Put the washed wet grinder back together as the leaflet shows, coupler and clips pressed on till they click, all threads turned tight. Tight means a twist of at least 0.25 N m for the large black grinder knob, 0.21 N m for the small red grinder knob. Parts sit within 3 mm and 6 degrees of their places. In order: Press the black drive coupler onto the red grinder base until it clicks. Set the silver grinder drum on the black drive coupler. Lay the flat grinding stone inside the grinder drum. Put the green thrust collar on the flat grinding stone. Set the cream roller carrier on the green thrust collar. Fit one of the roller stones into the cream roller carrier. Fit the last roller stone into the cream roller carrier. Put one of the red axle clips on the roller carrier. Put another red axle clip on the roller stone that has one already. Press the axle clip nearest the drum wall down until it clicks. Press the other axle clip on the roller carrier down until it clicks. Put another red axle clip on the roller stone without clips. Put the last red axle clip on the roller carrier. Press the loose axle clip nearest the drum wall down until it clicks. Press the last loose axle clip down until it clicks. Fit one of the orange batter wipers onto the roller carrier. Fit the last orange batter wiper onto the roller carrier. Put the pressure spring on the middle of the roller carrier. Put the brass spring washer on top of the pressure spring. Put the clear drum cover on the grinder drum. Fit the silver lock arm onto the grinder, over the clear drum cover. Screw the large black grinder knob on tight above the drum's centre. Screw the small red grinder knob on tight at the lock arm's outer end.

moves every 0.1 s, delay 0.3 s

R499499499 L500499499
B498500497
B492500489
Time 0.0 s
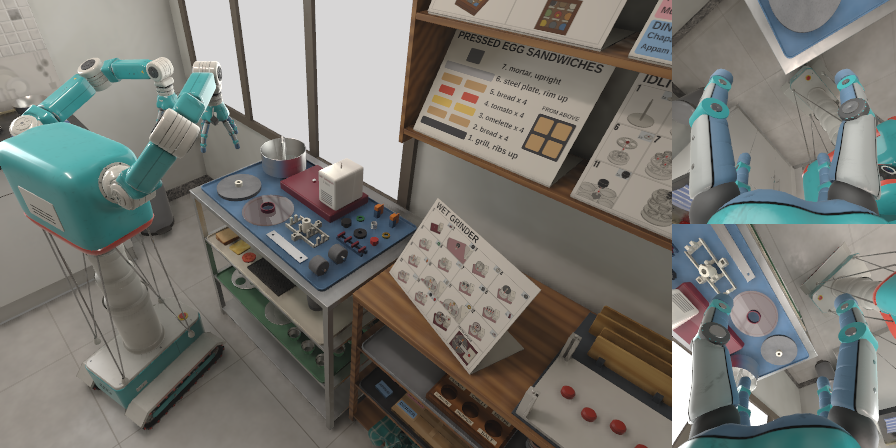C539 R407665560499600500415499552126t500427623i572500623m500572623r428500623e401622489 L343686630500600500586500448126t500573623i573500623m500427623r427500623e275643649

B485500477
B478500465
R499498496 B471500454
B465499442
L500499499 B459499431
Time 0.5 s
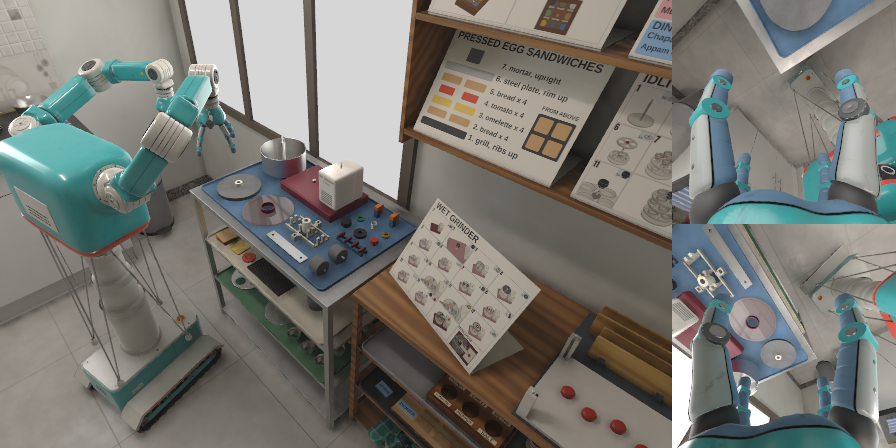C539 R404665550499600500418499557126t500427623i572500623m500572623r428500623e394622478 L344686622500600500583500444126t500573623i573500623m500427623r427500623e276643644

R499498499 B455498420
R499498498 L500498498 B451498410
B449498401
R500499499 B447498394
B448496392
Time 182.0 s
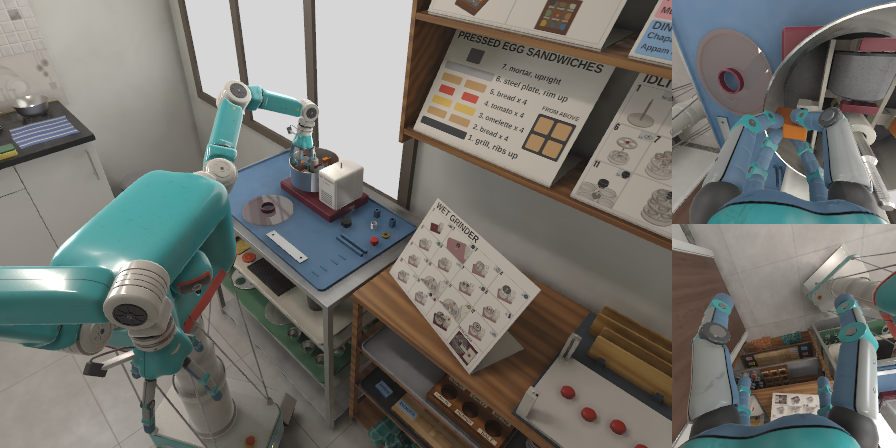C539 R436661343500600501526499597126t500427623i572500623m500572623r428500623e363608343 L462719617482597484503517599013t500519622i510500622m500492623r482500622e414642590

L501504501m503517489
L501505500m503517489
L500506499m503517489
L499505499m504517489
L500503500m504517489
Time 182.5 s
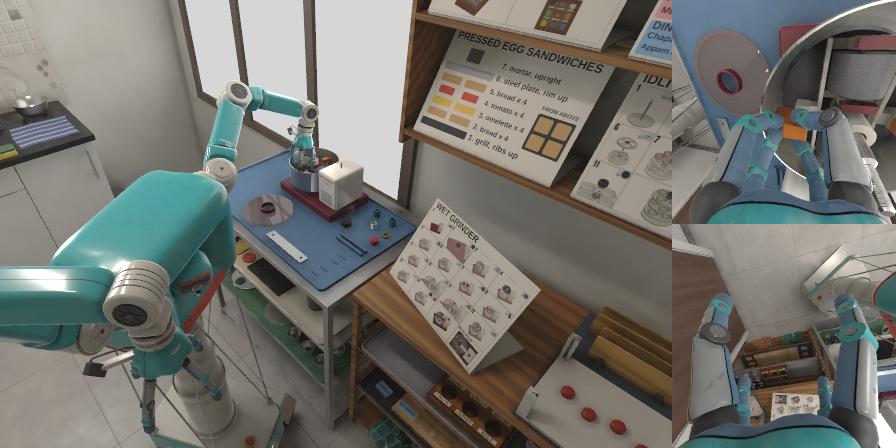C539 R436661343500600501526499597126t500427623i572500623m500572623r428500623e363608343 L463720617482597484505517598013t500519622i510500622m500492623r482500622e415642590

Lm504517489
Lt501489494m504517489
Lt501489494m504517489r513500493
L499499500t501489494m504517489
L499504500m504517489r513500494
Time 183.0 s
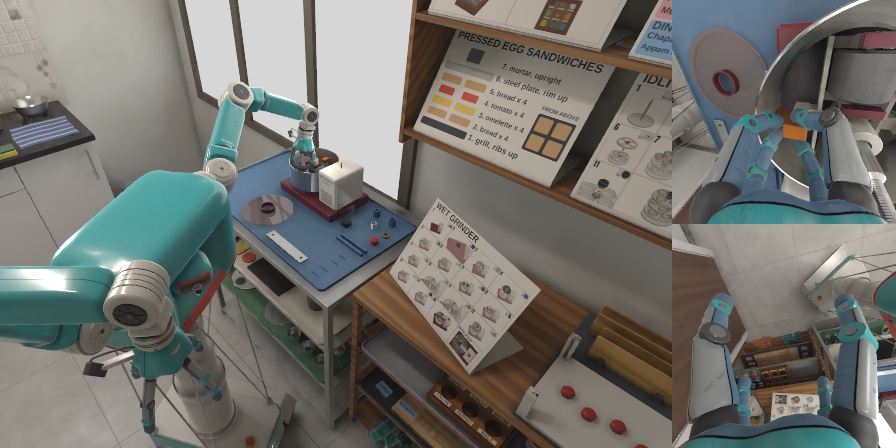C539 R436661343500600501526499597126t500427623i572500623m500572623r428500623e363608343 L463723617482597484505517598013t500519622i510500622m500492623r482500622e416643590

L500509500500499500500m504517489
L502507499500496500500t501489495m504517489
L502502498500494500500t501489495m504517489
L502499498500495500500t501489495m504517489
L501499499t501489495m504517489
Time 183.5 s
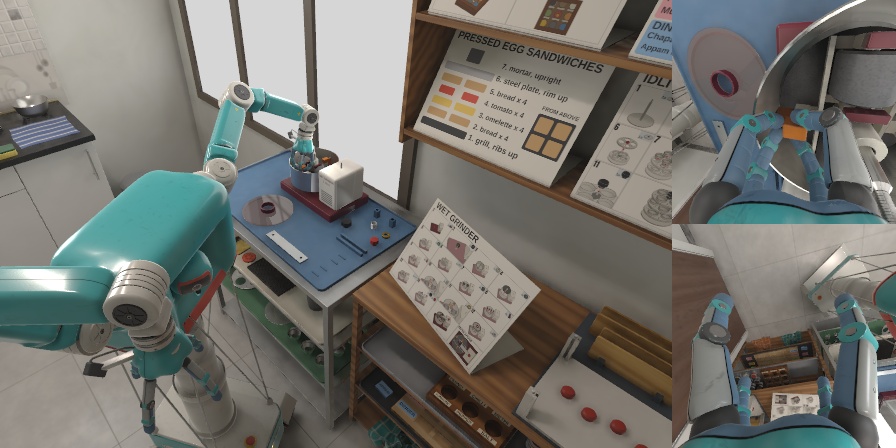C539 R436661343500600501526499597126t500427623i572500623m500572623r428500623e363608343 L463726617482597483503517598013t500519622i510500622m500492623r482500622e417643590

L499500500500503500500t501489494m504517489
L498501501500506500500t501487494i484500491m504519487r515500493
L498501502t501489494i486500492m504517489r513500494
Lm504517489
Lm504517489
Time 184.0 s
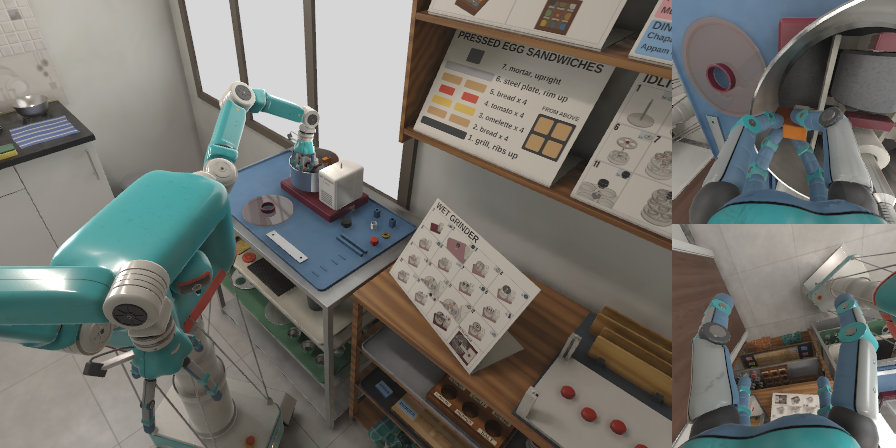C539 R436661343500600501526499597126t500427623i572500623m500572623r428500623e363608343 L463726616483597483500517598013t500519622i510500622m500492623r482500622e417643590

Lt501489495m504517489
Lt501489495m504517489
Lm504517488
L500499500m505517488r512500494
Lm505517488
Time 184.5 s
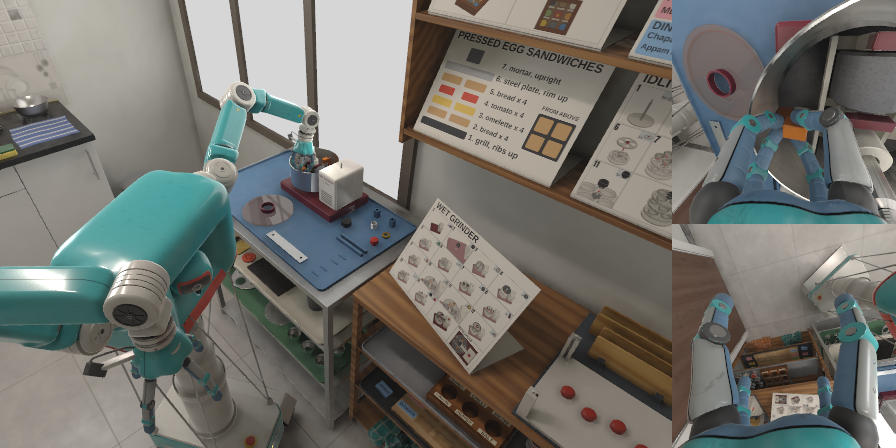C539 R436661343500600501526499597126t500427623i572500623m500572623r428500623e363608343 L463727617482597483503517598013t500519622i509500622m500492623r482500622e418643590

Lt501488494m505517489
Lt501488494m505517489
Lt501488494m505517489
Lt501489494m505517489
Lt500506500i503500500m500496500r496500499
Lt500509500i504500500
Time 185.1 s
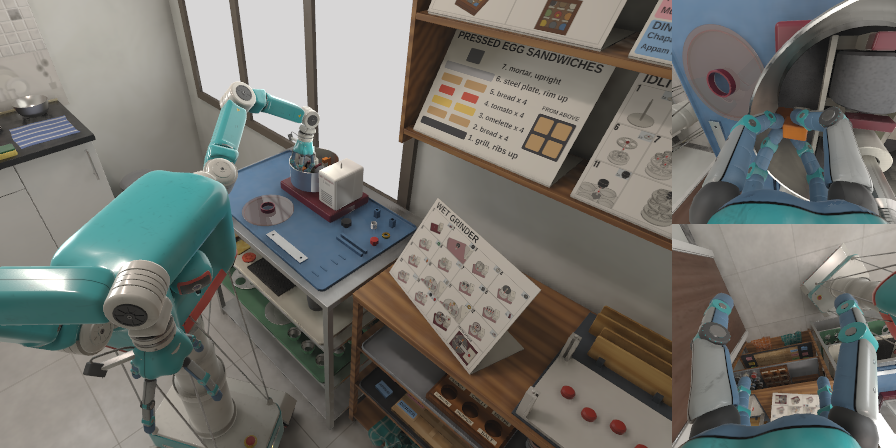C539 R436661343500600501526499597126t500427623i572500623m500572623r428500623e363608343 L463727617482597483503517598013t500519622i509500622m500492622r482500622e418643590

L500499500t500509500i504500500m500496500r496500499
Li503500500m500496500r495500499
Lt500498500i501500500r495500501
Lt500495500i498500500m500501500r497500501
Lt500495500i496500500r499500501
hold
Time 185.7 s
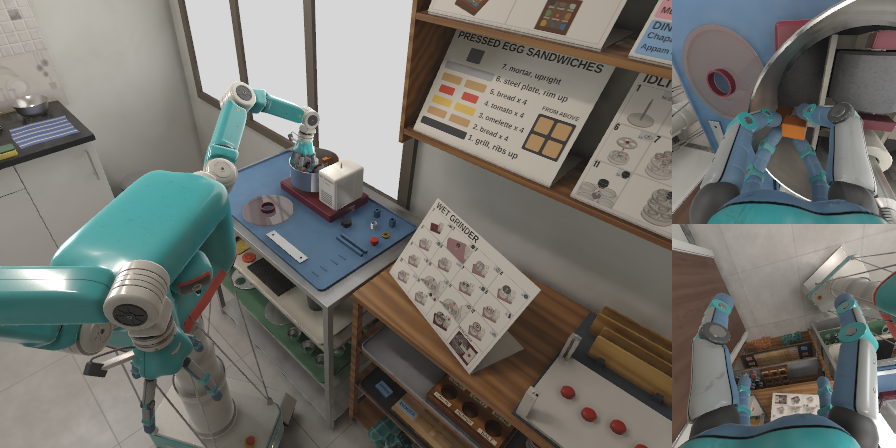C539 R436661343500600501526499597126t500427623i572500623m500572623r428500623e363608343 L463727617482597483503517598027t500528621i513500622m500487622r477500621e418643590

Lt500500501i499500500r501500501
hold
hold
Li501500500
Li501500501m500502501
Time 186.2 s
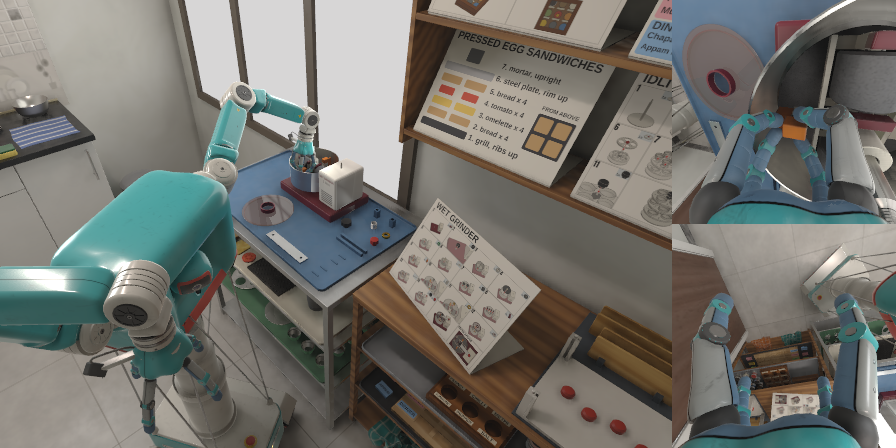C539 R436661343500600501526499597126t500427623i572500623m500572623r428500623e363608343 L463727617482597483503517598022t500524622i511500623m500488623r475500623e418643590

L500493500t500503501i516500501m500484501r498500501
L499482500m500485500
L500472497501499499500i512500500
L503465491502498499500i508500500m500492500r499500500e485494498
L510463479502496499500i503500500m500497500
L519464465503494499500
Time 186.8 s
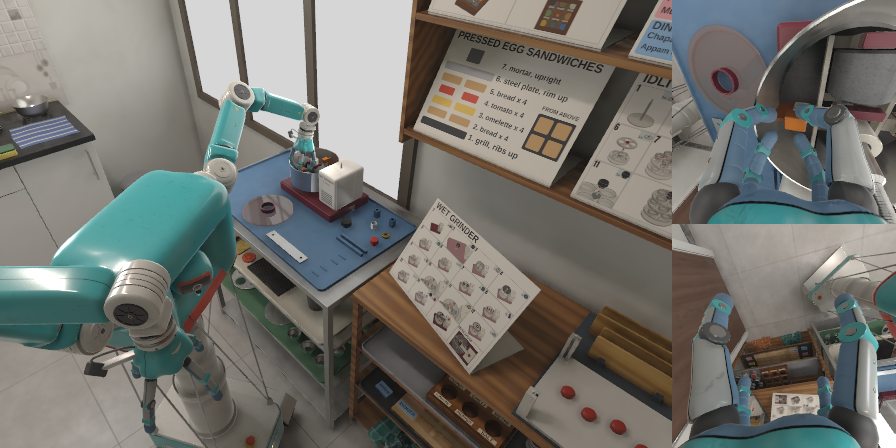C539 R436661344500600501526499597126t500427623i572500623m500572623r428500623e363608343 L463720616483597484502517599037t500526623i524500623m500476623r474500623e415642590

L524469454503492499500
L526474449503492499500
L529480447503493499500
L532485448502493498500
L536492450502492498500
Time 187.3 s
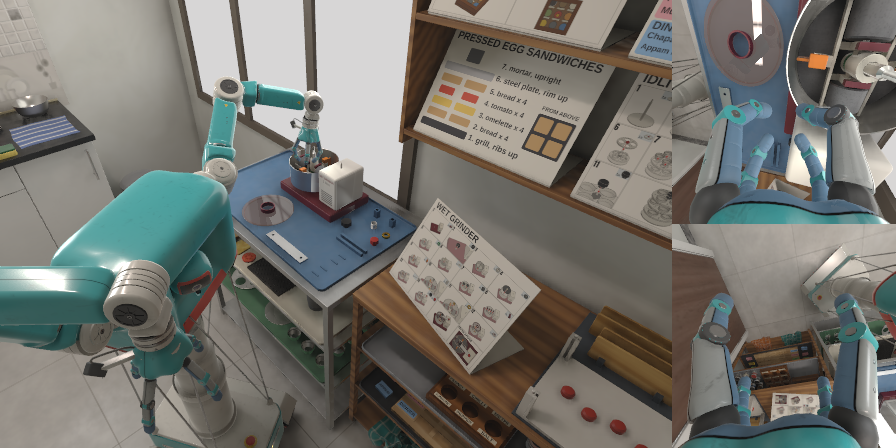C539 R436661343500600501526499597126t500427623i572500623m500572623r428500623e363608343 L474703597487598488492511599040t500527623i527500623m500473623r473500623e411638588

L541499454503492498500
L546509462503492498500
L551518471503491498500
L552527480502492498500
L551533488502493497500e547524489
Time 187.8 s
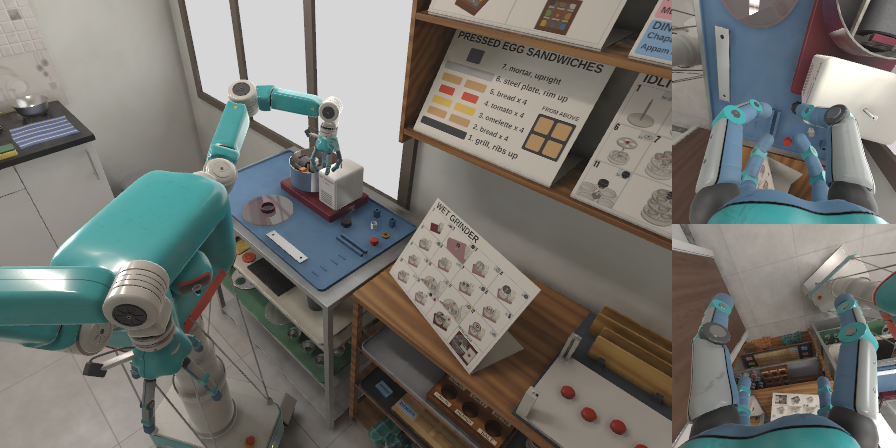C539 R436661343500600501526499597126t500427623i572500623m500572623r428500623e363608343 L492700574491599492480506598040t500527623i527500623m500473623r473500623e423642589

L548538493503493497500e543524486
L546540496503493497500
L541546498503492497500
L536550499503492497500
L525549499502493497500
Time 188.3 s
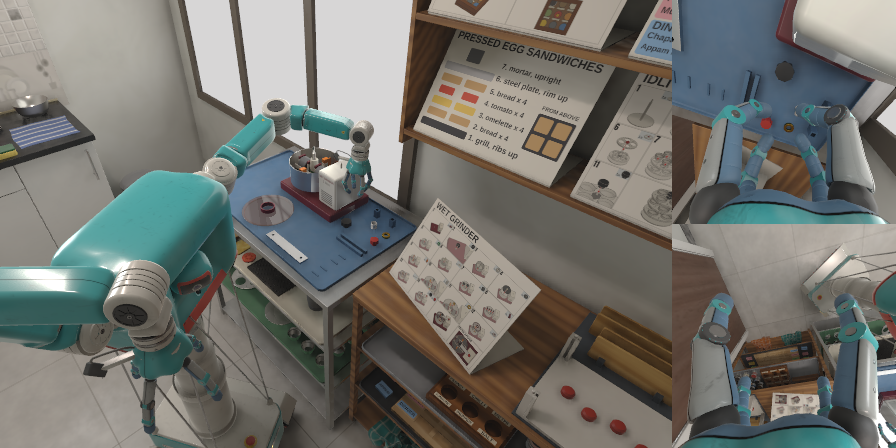C539 R436661343500600501526499597126t500427623i572500623m500572623r428500623e363609343 L520718565495600496466502594040t500527623i527500623m500473623r473500623e450655584

L514542500502495497500
L505529501502497498500
L501512501
L500501501
L499498501500500499500
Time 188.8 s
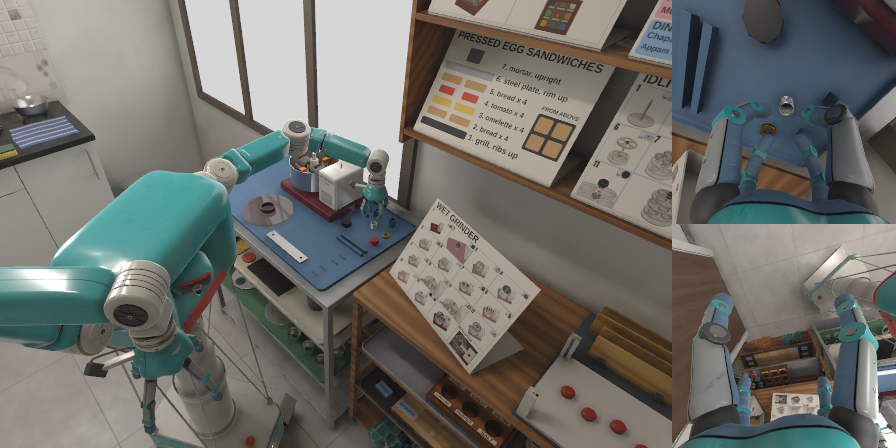C539 R436661343500600501526499597126t500427623i572500623m500572623r428500623e363609343 L534742565499600500455500589040t500527623i527500623m500473623r473500623e465670576

hold
hold
L500511501
L501523502499499500500
L500523501
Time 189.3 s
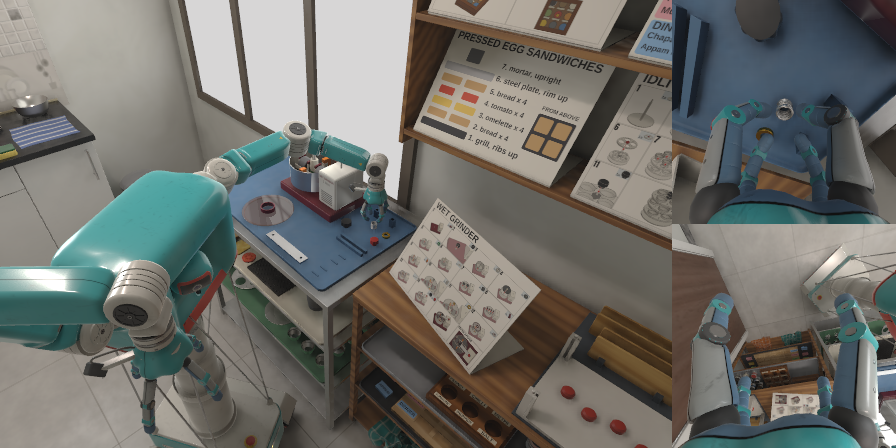C539 R436661343500600501526499597126t500427623i572500623m500572623r428500623e363609343 L534744565500600500455500589040t500527623i527500623m500473623r473500623e465671576

L500515500
L499507500
hold
hold
hold
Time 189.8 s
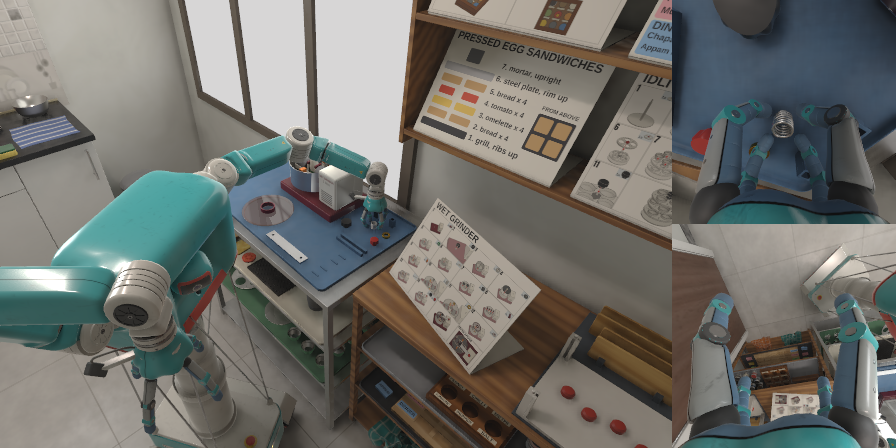C539 R436661343500600501526499597126t500427623i572500623m500572623r428500623e363609343 L534754565500600499454501589040t500527623i527500623m500473623r473500623e466676575

Lt500494500i495500500m500505500r505500500
hold
Lt500494500i494500500r505500500
Lt500494500i494500500m500505500r506500500
Lt500494500i494500500m500505500r505500500
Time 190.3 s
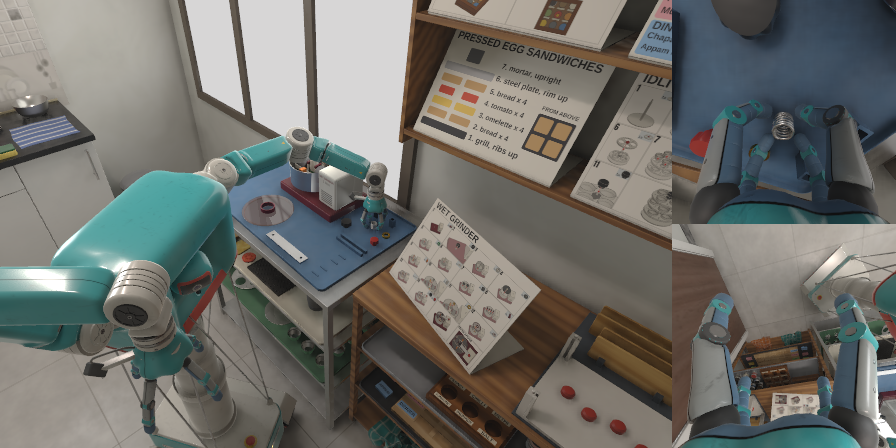C539 R436661343500600501526499597126t500427623i572500623m500572623r428500623e363609343 L534754565500600499454501589033t500522623i524500623m500476623r476500623e467676575

Lt500494500i494500500m500505500r506500500
Lt500494500i494500500m500505500r506500500
Lt500499500i498500500m500501500r506500500
Lt500495497i493500497m500506497r506500497
Lt500489493i484500491m500515492r515500491
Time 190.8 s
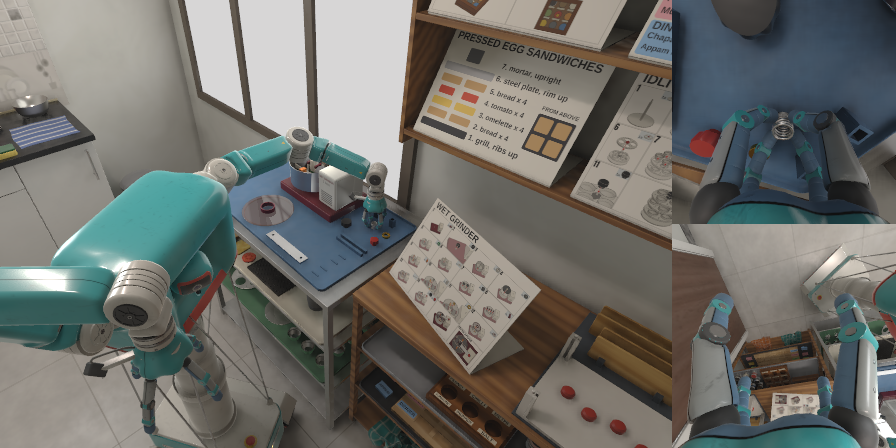C539 R436661343500600501526499597126t500427623i572500623m500572623r428500623e363609343 L534754565500600499454501589021t500515624i517500624m500481624r483500624e466676575

Lt500486492i480500489m500519490r518500489
Lt500487493i481500490m500518491
L499491500t500488494i482500490r517500491
L499478500500502500500
L496460500500504500500
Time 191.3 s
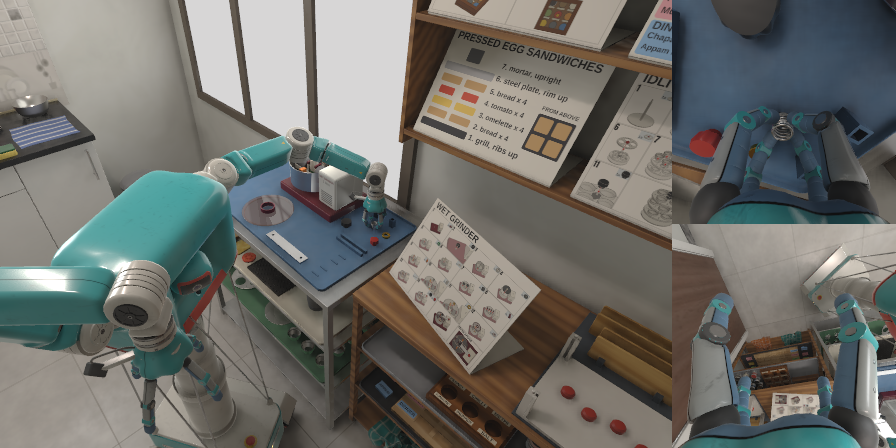C539 R436661343500600501526499597126t500427623i572500623m500572623r428500623e363609343 L534754565500600499454501589018t500514623i516500623m500483623r485500623e467676575

L491446500500506500500
L484439499500507500500
L477439499501507500500t500487493i481500489m500518490r518500490
L470442503501507501500t500486493i480500489m500519490
L465447511500508501500t500485492i478500487m500522488r521500488
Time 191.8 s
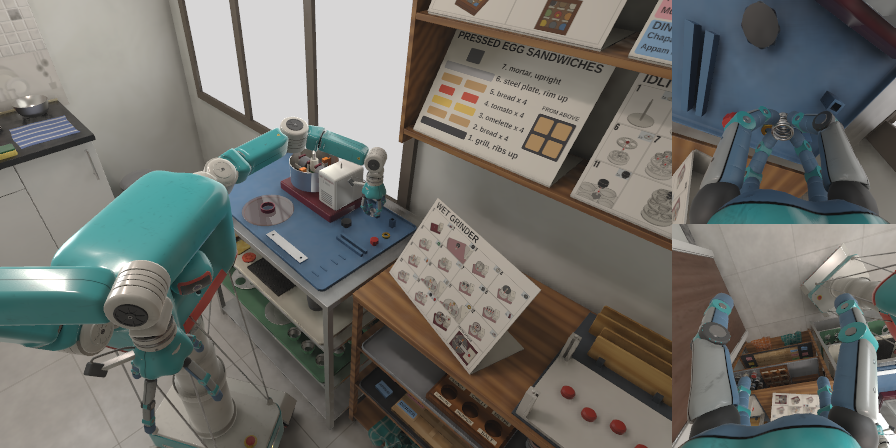C539 R436661343500600501526499597126t500427623i572500623m500572623r428500623e363609343 L531732565501600500461501592018t500514623i516500623m500483623r485500623e461665579

L462455523499508500500t500483490i476500485m500524486r523500486
L461464535499508500500
L462471544500508501500
L463477549500508501500
L465481552500507500500
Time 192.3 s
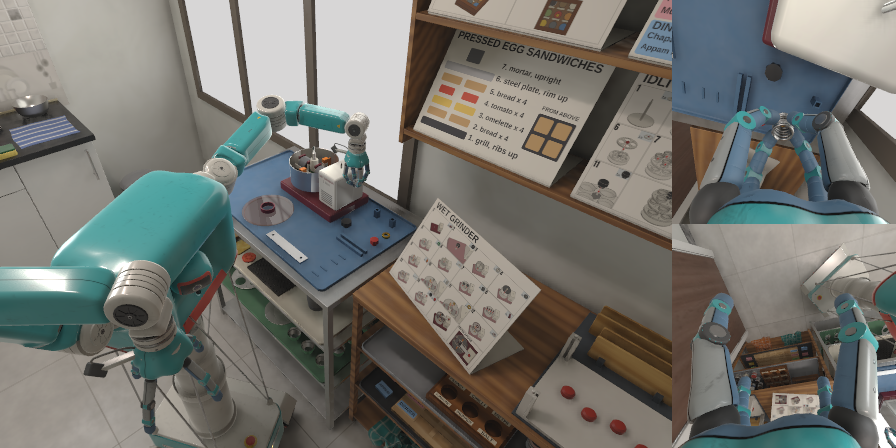C539 R436661343500600501526499597126t500427623i572500623m500572623r428500623e363608343 L513706574501600500474500597017t500514623i515500623m500483623r485500623e441650587

L466484553500507500500
L466486554500507500500e472490501
L466487554500507500500e477494501
L466490555501508500500e481496500
L466495555501509500500e487498500
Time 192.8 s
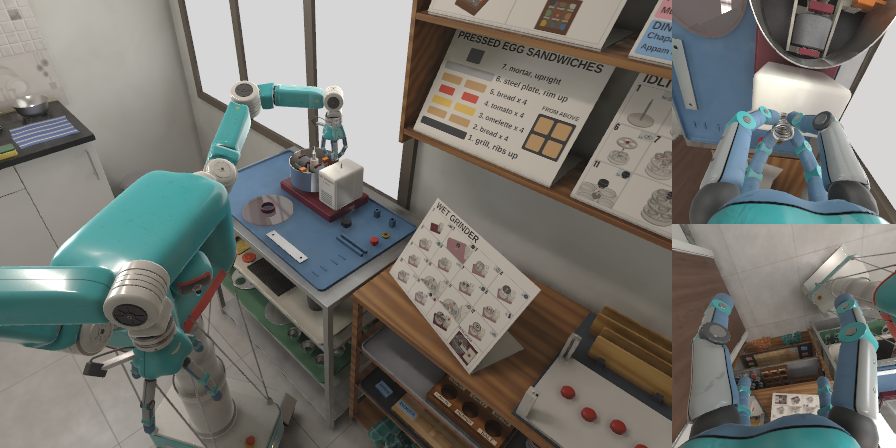C539 R436661343500600501526499597126t500427623i572500623m500572623r428500623e363609343 L495697598500600500487500599017t500514623i515500623m500483623r485500623e425642589

L471503547501508500500
L480514533500507500500
L488516519501505501500
L495509508
hold
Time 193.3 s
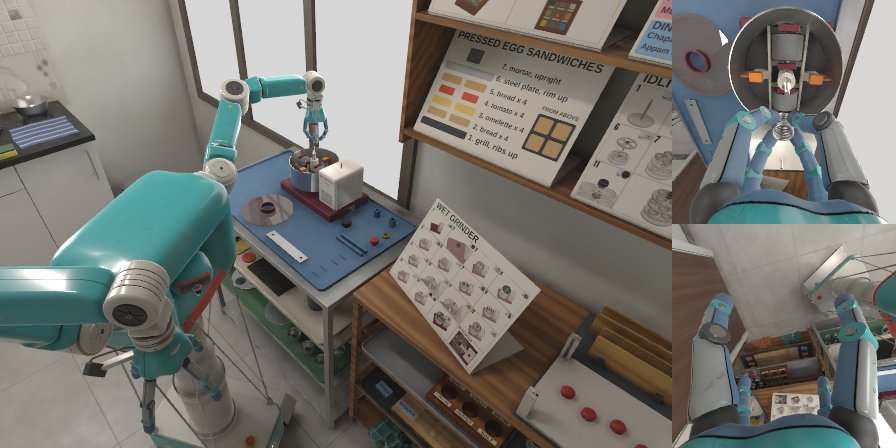C539 R436661343500600501526499597126t500427623i572500623m500572623r428500623e363609343 L477697627500600500502500600017t500514623i515500623m500483623r485500623e416641589

hold
hold
L500501500499500499500
L499505500
L499514501
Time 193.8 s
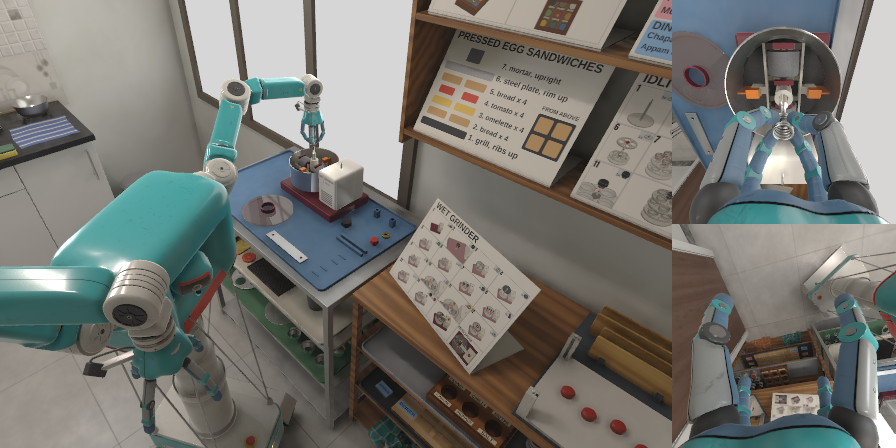C539 R436661343500600501526499597126t500427623i572500623m500572623r428500623e363609343 L476699629500600501504499600017t500514623i515500623m500483623r485500623e416641589

L500521500
L500520500
L500515500
L500515499
L500518500
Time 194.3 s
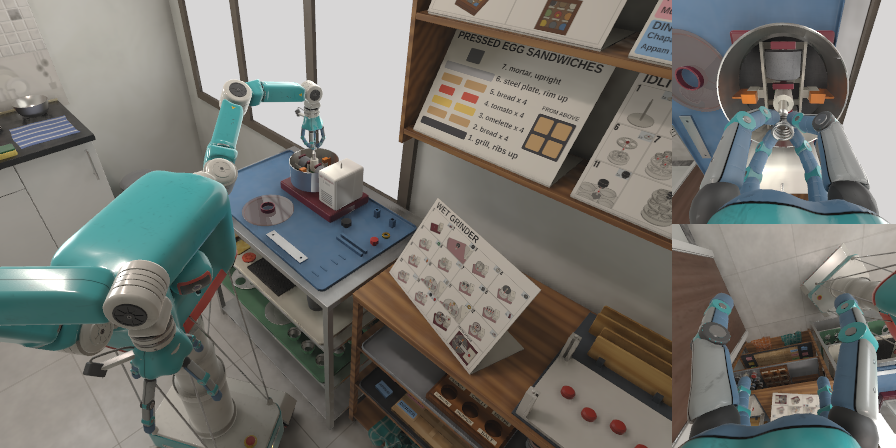C539 R436661343500600501526499597126t500427623i572500623m500572623r428500623e363609343 L476707629500600500504500600017t500514623i515500623m500483623r485500623e416642589

L500515500
L499510500
L499505500
hold
L500499500
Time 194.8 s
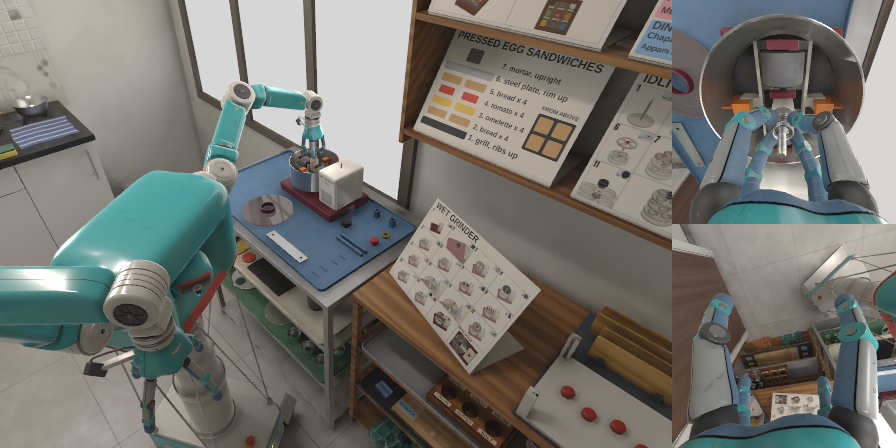C539 R436661344500600501526499597126t500427623i572500623m500572623r428500623e363609343 L476715629500600500504500600017t500514623i515500623m500483623r485500623e418643590

hold
Lt500488494i481500490m501518491r518500490
Lt500496498i493500497m500507497r507500497
Lt500501500i501500500m500499500r499500500
Lt500502500i502500500m500498500r498500500
Lt500503500i503500500m500497500r497500500
Lt500504500i504500500m500496500r496500500
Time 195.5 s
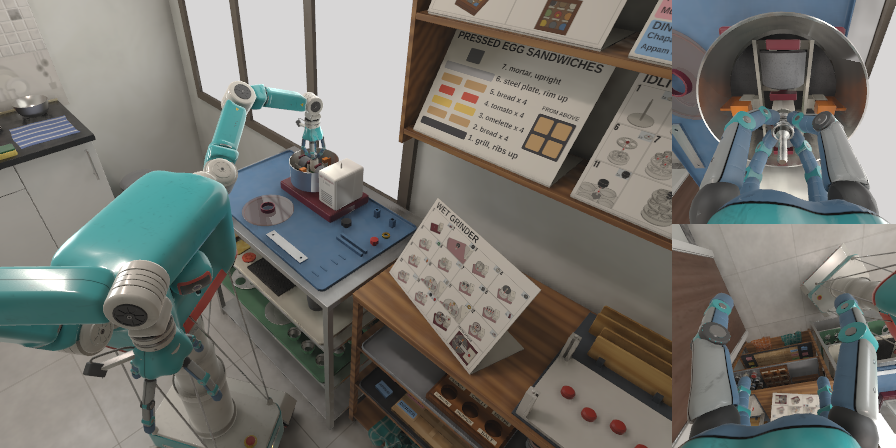C539 R436661343500600501526499597126t500427623i572500623m500572623r428500623e363609343 L476716629500600500504500600018t500514623i516500623m500483623r484500623e418643590

Lt500512500i511500500m500488500r489500500
Lt500512500m500491500r489500500
hold
hold
hold
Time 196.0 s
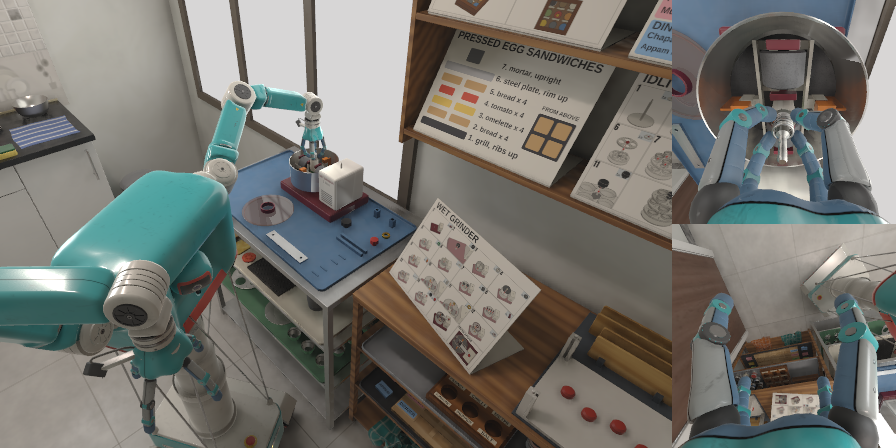C539 R436661343500600501526499597126t500427623i572500623m500572623r428500623e363609343 L476716629500600500504500600036t500524624i524500624m500474623r476500623e418643590

hold
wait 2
L500497500
L500487500
L500476500
L501466496
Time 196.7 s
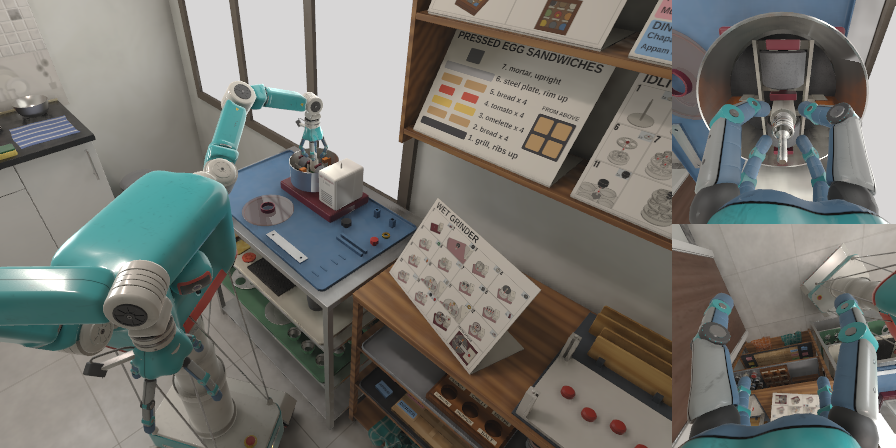C539 R436661343500600501526499597126t500427623i572500623m500572623r428500623e363609343 L476716629500600500504500600046t500530623i529500624m500470623r470500623e418643590

L505460490e493498500
L515462475500499500500
L525468460
L530478451500499500500
L533487447
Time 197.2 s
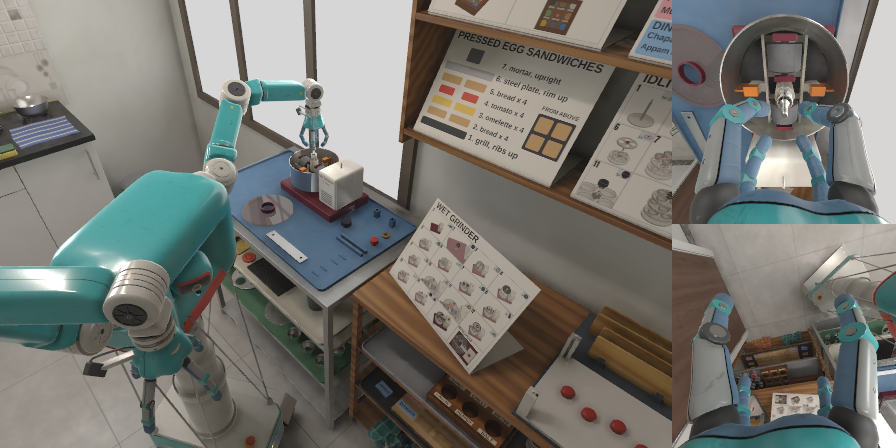C539 R436661343500600501526499597126t500427623i572500623m500572623r428500623e363608343 L478701626501600500504500600046t500530623i529500624m500470623r470500623e416641589

L534494445499499500500
L534498445
L534501446500499500500
L534503447500498500500
L536508448
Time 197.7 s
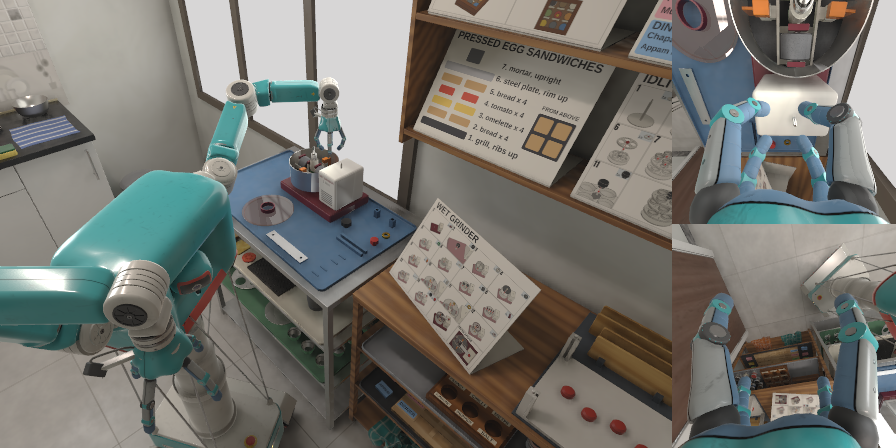C539 R436661343500600501526499597126t500427623i572500623m500572623r428500623e363608343 L497693595501600500502500600046t500530623i529500624m500470623r470500623e425643589

L537514451499499500500
L539522455
L539529460500499500500e544519483
L539537468500499500500
L538543476500499499500
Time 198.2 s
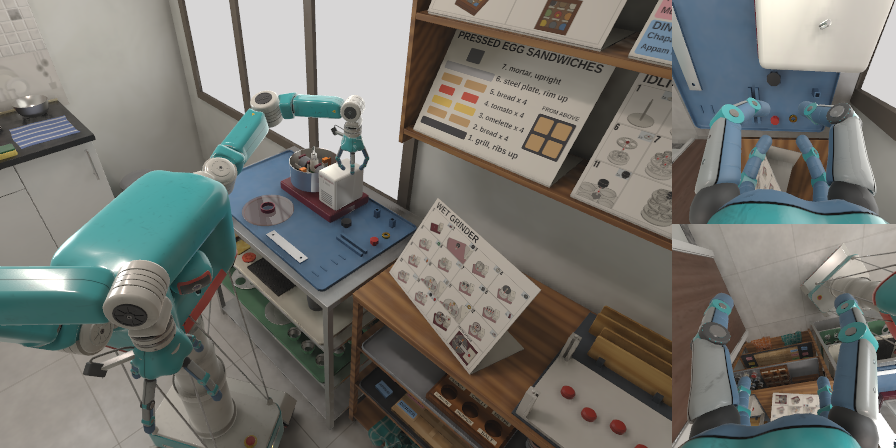C539 R436661343500600501526499597126t500427623i572500623m500572623r428500623e363608343 L517700569500600500500500600046t500530623i529500624m500470623r470500623e447652585

L535549482500498500500
L533551485
L530553488500499499500
L526554490
L518548493500499499500
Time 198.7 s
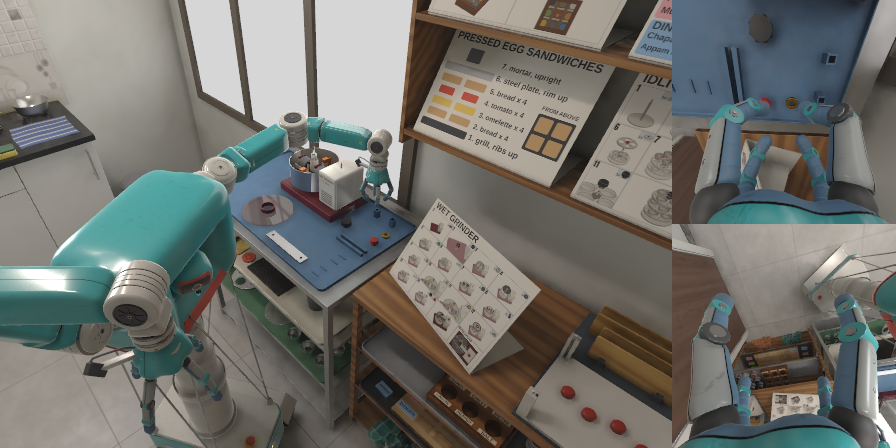C539 R436661343500600501526499597126t500427623i572500623m500572623r428500623e363608343 L537724556499600500497500600046t500530623i529500624m500470623r470500623e468665573

L511537496
L504520499
hold
hold
hold
